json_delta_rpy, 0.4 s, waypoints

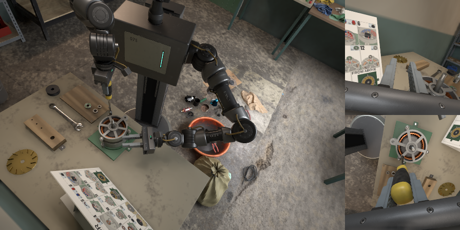R 379 -75 333, 1 -1 -100, 99 16 1, 29. L 510 57 196, 43 -90 1, -90 -43 0, 24. Base. Camera 858 215 973, -58 -1 -81, -27 95 18

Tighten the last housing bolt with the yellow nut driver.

{"right": {"position": {"x": -2.3, "y": -9.2, "z": -4.4}, "rotation": {"roll": 0.1, "pitch": 0.5, "yaw": 19.4}, "grip": 0.00}, "left": {"position": {"x": 0.1, "y": 0.5, "z": 0.2}}}
